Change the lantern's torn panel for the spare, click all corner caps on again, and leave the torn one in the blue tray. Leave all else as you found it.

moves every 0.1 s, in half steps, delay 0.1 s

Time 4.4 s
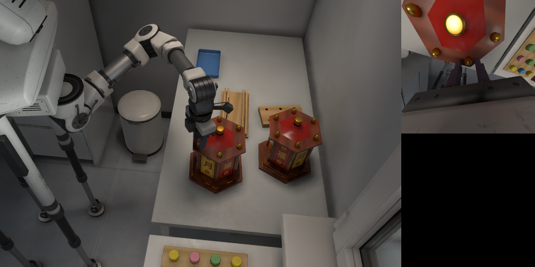C551 R507728422500600500547500412031e464689500

R499518498
R500516500
R501512502
hold
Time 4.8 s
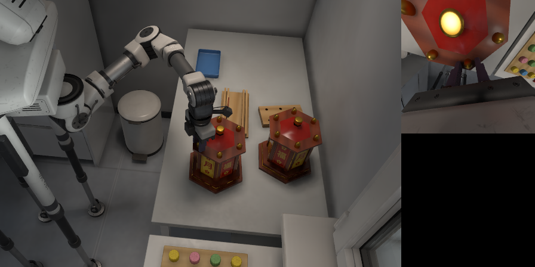C551 R506731422500600500547500412031e464690500

R500504500
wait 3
R500502500500500500470
hold
hold
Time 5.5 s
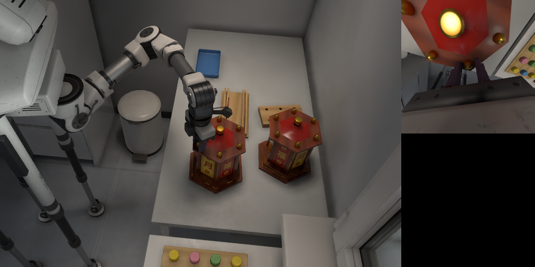C551 R506732422500600500547500412031e464690500

hold
hold
hold
R502500499491500495500
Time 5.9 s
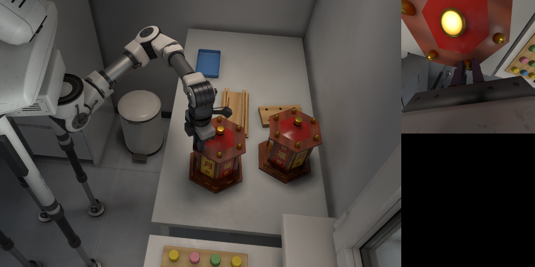C551 R506732422500600500547500412017e464690500

R500498500483500493500
R500498500480500490500
R501498502482500491500
R502494499497500499500
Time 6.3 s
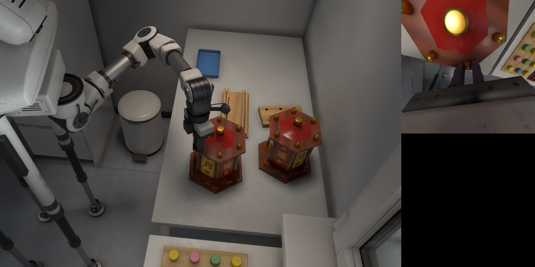C551 R506731422505600491547490412017e461694504

R503490496512500507500
R501490497519500511500
R498494501517500507500
R499498503511500504500
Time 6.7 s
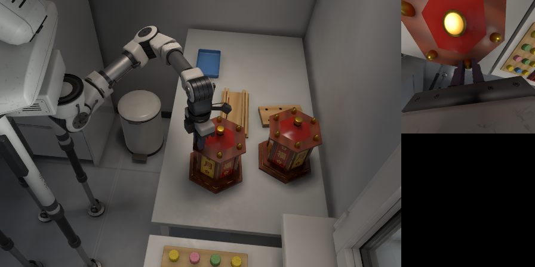C551 R507730422502600496547495412017e463691502

hold
hold
hold
R500482500
